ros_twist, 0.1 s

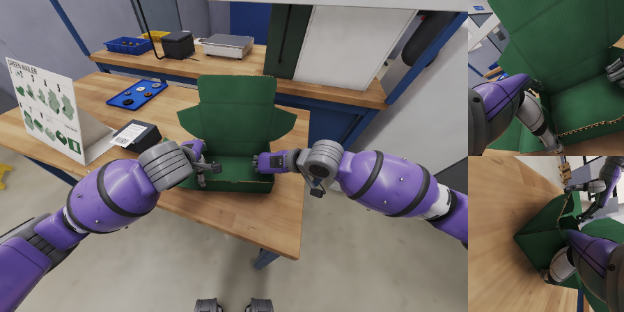R 499 -115 24, 57 -7 -82, 5 100 -5, 16, tips 13 34 123, 21 65 124, 4 63 124, -12 63 121. L 466 97 81, 14 -8 -99, -99 -11 -13, 96, tips 15 17 120, 21 -111 121, 4 -114 121, -12 -106 121. Base. Head 0 50. Camera 173 0 476, 64 0 -77, 0 -100 0

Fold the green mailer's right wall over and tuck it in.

right_twist: {linear: {x: 0.000, y: 0.000, z: 0.000}, angular: {x: 0.00, y: 0.00, z: 0.00}}
right_gripper: {position: 0.000}
right_thumb: {thumb_x: 0.000, thumb_y: 0.000, thumb_z: 0.000}
right_index: {index_x: 0.000, index_y: 0.000, index_z: 0.000}
right_middle: {middle_x: 0.000, middle_y: 0.000, middle_z: 0.000}
right_ring: {ring_x: 0.000, ring_y: 0.000, ring_z: 0.000}
left_twist: {linear: {x: 0.000, y: 0.000, z: 0.000}, angular: {x: 0.00, y: 0.00, z: 0.00}}
left_gripper: {position: 0.096}
left_thumb: {thumb_x: 0.000, thumb_y: 0.000, thumb_z: 0.000}
left_index: {index_x: 0.000, index_y: 0.000, index_z: 0.000}
left_middle: {middle_x: 0.000, middle_y: 0.000, middle_z: 0.000}
left_ring: {ring_x: 0.000, ring_y: 0.000, ring_z: 0.000}
cmd_vel: {linear: {x: 0.000, y: 0.000}, angular: {z: 0.00}}
head: {pan: 0.00, tilt: 0.00}
